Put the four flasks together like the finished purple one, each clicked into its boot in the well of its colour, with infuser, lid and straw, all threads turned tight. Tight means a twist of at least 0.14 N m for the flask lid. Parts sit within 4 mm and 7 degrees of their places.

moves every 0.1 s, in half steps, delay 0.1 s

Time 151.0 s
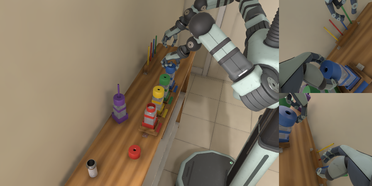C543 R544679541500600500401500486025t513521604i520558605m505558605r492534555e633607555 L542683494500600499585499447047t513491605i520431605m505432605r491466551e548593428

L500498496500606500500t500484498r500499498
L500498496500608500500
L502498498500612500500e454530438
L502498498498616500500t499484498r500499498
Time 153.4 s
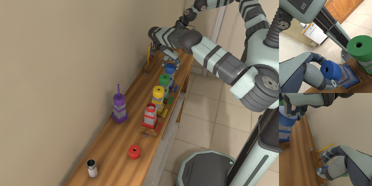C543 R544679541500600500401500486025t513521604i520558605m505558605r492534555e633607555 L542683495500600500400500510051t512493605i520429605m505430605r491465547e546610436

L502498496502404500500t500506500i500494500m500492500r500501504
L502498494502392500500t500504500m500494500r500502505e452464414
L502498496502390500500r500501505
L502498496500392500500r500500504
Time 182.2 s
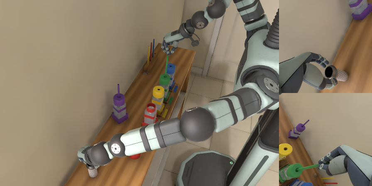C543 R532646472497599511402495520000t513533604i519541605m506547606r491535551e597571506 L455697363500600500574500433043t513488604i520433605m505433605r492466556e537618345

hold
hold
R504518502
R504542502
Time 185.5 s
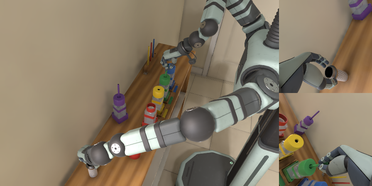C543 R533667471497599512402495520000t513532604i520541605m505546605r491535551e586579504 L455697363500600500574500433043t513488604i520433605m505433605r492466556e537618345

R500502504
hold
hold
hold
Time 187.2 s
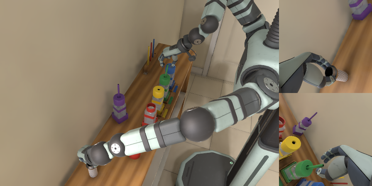C543 R532661472497599511402495521026t513520604i520558605m505558605r492533555e590576505 L455697363500600500574500433026t513481604i520443605m505441605r492466553e537618345

R502476542498518500500 L504496502r500500498
R502488576496532500500 L502486502r500500498
R503498606492546500500e520498532 L506470504r500500498
R501506620492554500500e516504530 L518446516
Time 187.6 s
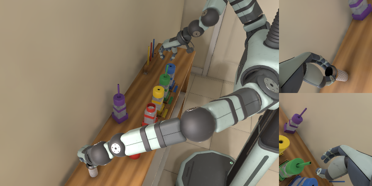C543 R532657484500600510408496538025t513521604i520558605m505558605r492533555e594574511 L455696363500600500574500433025t513481604i520444605m505442605r492466551e538616344

R499512620492556502500 L534426532r500499498
R493522618492556502500e496516522 L552418550e538448472
R489526616494552502500e490516516 L566422566e542454470
R483528616496544504500 L574430576500500498500r500499498e540462476
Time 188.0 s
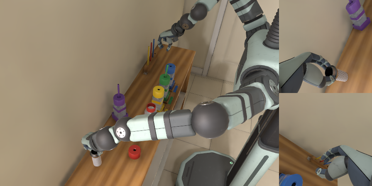C543 R531661510502600503431499573025t513521604i520558605m505558605r492533555e595577517 L463680372499600500574501433025t513481604i520444605m505442605r492465549e546605338

R479532616496534504500 L576438580e534468482
R477528616498524502500 L578444584
R479522618498516502500 L582450588
R485516618500508502500 L586456590
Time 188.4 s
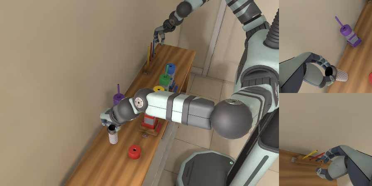C543 R526667535501600500450500587025t513521604i520558605m505558605r492533555e593585525 L479667389500600500574500433025t513481604i520444605m505442605r491464547e554599334

R489512610500504502500 L584462588
R492510588 L586466590
R496508562 L588472592502500498500
R498504530 L584478590
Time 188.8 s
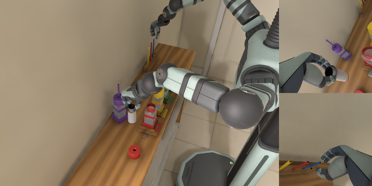C543 R523670556500600500453500588025t513521604i520558605m505558605r492533555e594590531 L497660408500600499574500433025t513481604i520444605m505442605r491464547e555590339

L582484586e490456552
R502498498 L566494568
L546502546
L524504522
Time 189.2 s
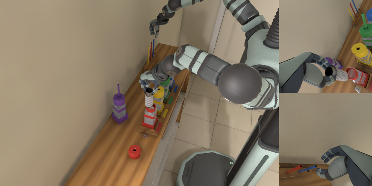C543 R523671559500600500453500588025t513521604i520558605m505558605r492533555e594590531 L513658424500600499574500433025t513481604i520444605m505442605r491464547e554582348

L508500506
hold
hold
hold
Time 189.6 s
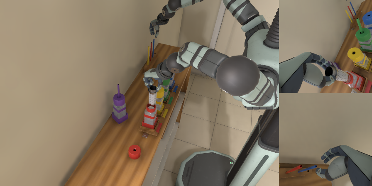C543 R523671558500600500453500588025t513521604i520558605m505558605r492533555e594590531 L514658426500600500574500433025t513481604i520444605m505442605r491464547e554582349

hold
hold
L500500498
hold
L502498498
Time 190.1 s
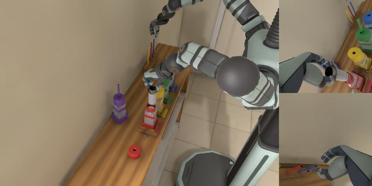C543 R523671558500600500453500588025t513521604i520558605m505558605r492533555e594590531 L514658426500600500574500433025t513481604i520444605m505442605r491464547e554582349

hold
hold
R504510498t500502500i500498500m501497500 L502506500498500502500
R504520494t500504500i500496500m501496500 L500514500498500504500
R504526496m500497500 L500518500
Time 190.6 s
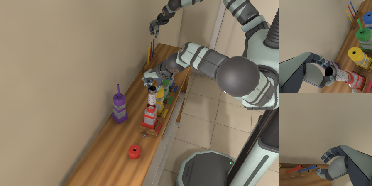C543 R523672558500600500453500588023t513522604i520557605m505556605r492533555e594591531 L514659426499600499574500433025t513481604i520444605m505442605r491464547e553582350

R502528498i500499500 L502522498
R502530498t500499500 L502534498
R502528498t500499500 L502546500
R502522500t500504499i500498500m500497499 L502556500
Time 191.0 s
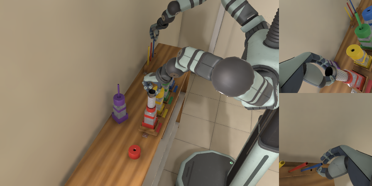C543 R523679558500600500453500588019t513524604i520555605m505554605r492533555e592594532 L514666426499600499574500433025t513481604i520444605m505442605r491464547e549585351

R502512500t501510498i500495499m500495498r500500498 L502558500
Rt500499500i501500500m500501500r500500501 L504554498
Rt500499500i500501500m500501500r500500501 L504546498
Rt499496502i500502501m500503502 L504532498
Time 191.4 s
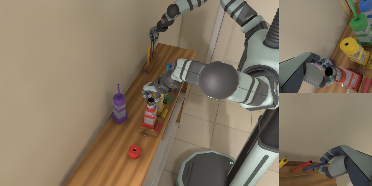C543 R523681558500600500453500588013t513528603i520553605m505552604r492533555e592595532 L514678426499600499574500433025t513481604i520444605m505442605r491464547e544590353

Rm500501501 L502518498
R502500500 L502506500
hold
hold
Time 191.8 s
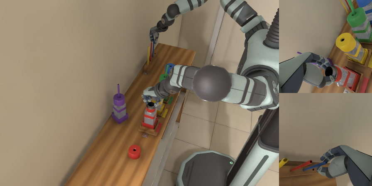C543 R523681558500600500453500588017t513525605i520554606m505554605r492534556e592595532 L514682426499600499574500433025t513481604i520444605m505442605r491464547e542591354

hold
hold
hold
R502498498
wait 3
Rt500505500i500496500m500496500 Lt500493499i499503499m500503499
Rt500507500i500494500m500495500 Lt501500500i500501500m500501500
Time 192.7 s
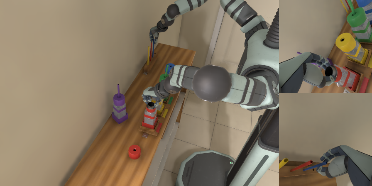C543 R523681558500600500453500588015t513526605i520553606m505553605r492534556e591595532 L514682426499600499574500433026t513481604i520444605m505442605r491464547e543591354

Rt500507500i500494500m500495500 L502496500t500501500i500499500m500499500
Rt500507500i500494500m500494500 L502494500
Rt500506500i500494500m500494500 L502486500t500500499i500499500m500499500
Rt500503499m500499499 L502480496500498500500t500501500i500499500m500498500
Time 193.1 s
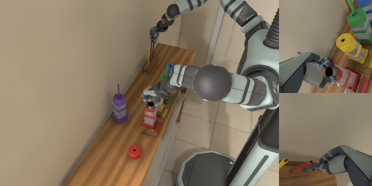C543 R523681558500600500453500588002t513533606i520546606m505547606r492534556e591595532 L513680426499600499574500433029t513483604i520442606m505440605r491464547e543590354

Rt500506497i499498498m500498498r500500499 L494480486500488500500t500505500i500494500m500495500
Ri499500499r500500498 L484486470500476500500t500508500i500490500m500492500r500501504
Rt500508498i500498499m500494498r500500497 L470500448500460500500t500510500i500488500m500490500r500502505e504502492
Rm500495499 L460514426500444500500t500511500i500488500m500489500r500502506e500506492
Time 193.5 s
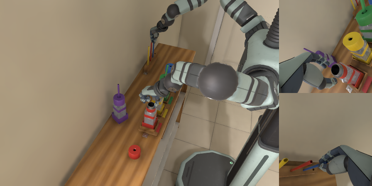C543 R523681558500600500453500588000t513534604i520545605m505548606r492534554e591595532 L510678420499600499585500447045t513490604i520433606m505432605r492465550e545589351

R502498498 L462534416500434500500t500511500i500489500m500489500r500501505e490508506
Rr500501498 L470550416500432500500i500492500m500492500e478512522
L478568418500430500500t500504500e464520538
L486574428500434500500e456528546
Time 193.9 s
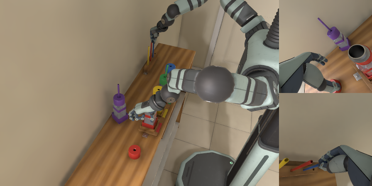C543 R523681557500600500453500588000t513534605i521544605m506548606r492534551e591595532 L502689401500600499600500495066t513501604i520422606m505422605r492466555e542592355

L496548458500460500500
L500516486500486502500
hold
hold
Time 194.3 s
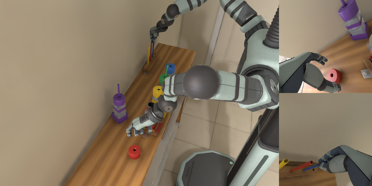C543 R523681557500600500453500588000t513534605i521544605m506548606r492535551e591595532 L501695396500600499599500513067t513501604i520421606m505421605r492466555e538595358

hold
hold
Ri499499500m499494497
R502500500
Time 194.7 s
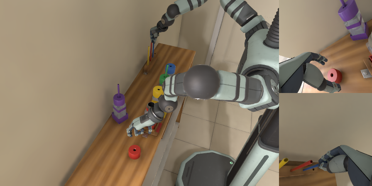C543 R523681558500600500453500588000t513534605i520544606m505547606r492535551e591595532 L501695396500600499599500513067t513501604i520421606m505421605r492466555e538595359

hold
hold
R504480500 L492526476502472500500
R504460500 L480552454502446500500
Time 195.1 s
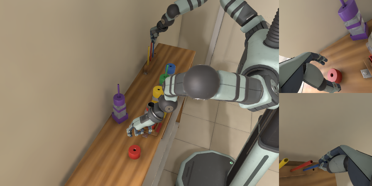C543 R523680558500600500453500588000t513534605i520544606m505547606r492535551e592594532 L501697394500600500598500521067t513501604i520421606m505421605r492466555e536596360

R500452500 L476550454500450500500
R502454498 L480530468500466500500
R508452486502496500500 L490512482500482500500
R514450468502490500500
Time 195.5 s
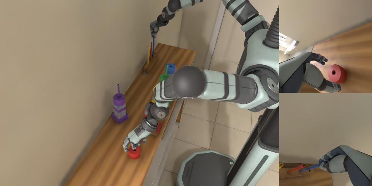C543 R523670557500600500452500588000t513534605i520544606m505547606r492535551e595589531 L496705387501600500588499547067t513501604i520421606m505421605r492466555e532601366

R522440446502480500500e534466498
R528434428502472502500 L502498500500500502500
R528432412502458502500
R528438406502450502500
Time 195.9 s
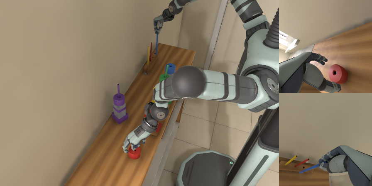C543 R527657542498600502434498575000t513535605i520544606m505547606r492535551e605580530 L496705387500600500588500547067t513501604i520421606m505421605r492466555e532601366

R528444402502446502500
R526448398502446504500t498506498
R528448402502458504500
R530444406500472502500
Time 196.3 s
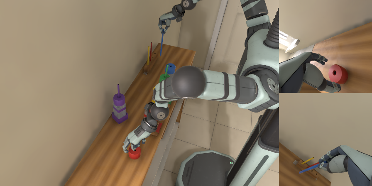C543 R532645520495600502411494546000t513534605i520544606m505547606r492535551e617573529 L496705387500600500588500547067t513501604i520421606m505421605r492466555e532601366

R530442408500482500500
R528446416500490500500
R524460436
R518476460
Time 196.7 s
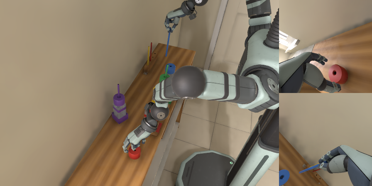C543 R538634503494600502408494538000t513534605i520544606m505547606r492535551e622566522 L496705387500600500588500547067t513501604i520421606m505421605r492466555e532601366

R508490482
hold
R502500502
hold
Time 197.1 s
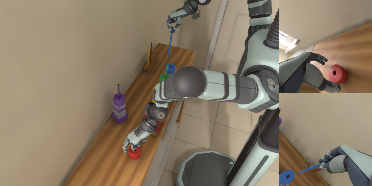C543 R538633500494600502408494538000t513534605i520544606m505547606r492535551e622565520 L496705387500600500588500547067t513501604i520421606m505421605r492466555e532601366

hold
hold
R504498500
R504498500 L504498500
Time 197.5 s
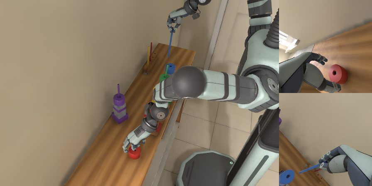C543 R539632500494600501408494538000t513534605i520544606m505547606r492535551e622565520 L496705387500600500588500547067t513501604i520421606m505421605r492466555e532601366

hold
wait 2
R510514490498498500500 L500508498t500497500i499502500m500502500
R516530478496498498500e486508506 L498520498t500495501i499500500
R516534476494500498500 L500532500t500498500m500501500
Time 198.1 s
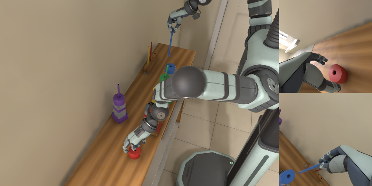C543 R540635499494600500407495537000t513534605i520544606m505547606r492535551e621566521 L496707387500600500588500547065t513500604i520422606m505422605r492466555e531603366

R514528480 L500538500t500499500
R510520488498500498500 L502532500t500497500i500501500m500502500r500500499
R506512496 L502520500t500501500i500499500m500501500r500500501
R504508500 L502508500t499500500
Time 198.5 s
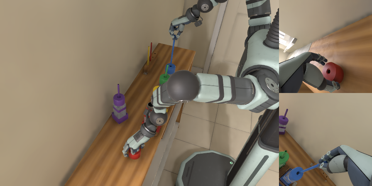C543 R542640495496600498407497537000t513534605i520544606m505547606r492535551e620566520 L496714387500600500588500547061t513497605i519422606m505424605r492466555e529608369

R504506500 Lt500502500i500502500m500499500r500500501
R502506500
R502504502
R502506502
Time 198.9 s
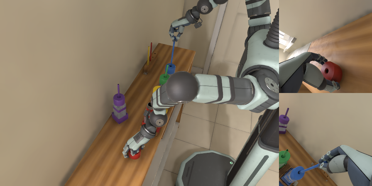C543 R542642495496600498407497537000t513534605i520544606m505547606r492535551e619566520 L496715387500600500588500547062t513498605i519423606m505423605r492466556e529608369

R504508500
R504512500
R502512500
R502508500
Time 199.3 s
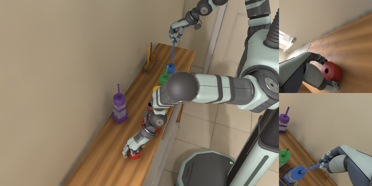C543 R542644495496600498407497537000t513534605i520544606m505547606r492535551e617567521 L496715387500600500588500547062t513498605i519423606m505423605r492466556e529608369

hold
hold
hold
R504518502498500502500
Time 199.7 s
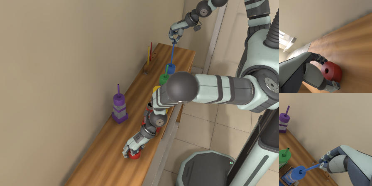C543 R542645495496600498407497537000t513534605i520544606m505547606r492535551e617567521 L496715387500600500588500547062t513498605i519423606m505423605r492466556e529608369

R504542502498502502500
R502558502
R500564500
R502560500 L502500500
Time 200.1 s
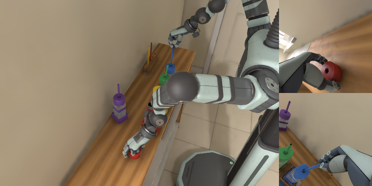C543 R542656495496600497408497538000t513534605i520544606m505547606r492535551e611570521 L496715387500600500588500547062t513498605i519423606m505423605r492466556e529608369

R504552500
R504538498
R504526500e476518506
R502512500
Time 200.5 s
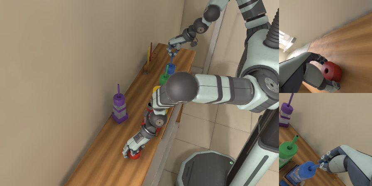C543 R542665495496600498408497538000t513534605i520544606m505547606r492535551e604573521 L496715387500600500588500547062t513498605i519423606m505423605r492466556e529608369

hold
hold
hold
R504500500t499503499m500497499 Lt500498500i500502500m500503500
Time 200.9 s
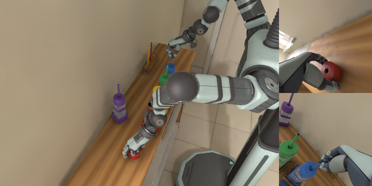C543 R542666495496600498408497538000t513534605i520544606m505547606r492535551e604574521 L496715387500600500588500547062t513498605i519423606m505423605r492466556e529608369

R504502502t500501500i500499500m500499500 Lt500497500i500503500m500505500
R502502502t500499500i500501500m500501500 Lt500497500
R502502500 Lt500497500i500503500m500505500
R502504500t500499500i500502500m500501500 Lt500497500i501503500m500505500
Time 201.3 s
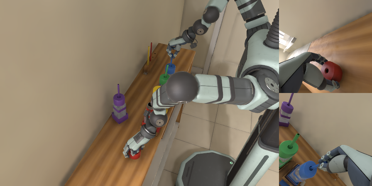C543 R542666495495600498408497538001t513533605i520545606m505548606r492535551e603574522 L496715387500600500588500547055t513495605i519427606m505428605r492466556e529608369

Rt500499500i500503500m500502500 Lt500497500i501503500m500505500
R504502500t500495500i500507500m500505500 Lt500497500i500503500m500505500
R504498500t500492499i500509500m500509499r500500502 Lt500501500i500504500m500501500
R504484500t500490499i500510500m500510499r500499503 Li500504500
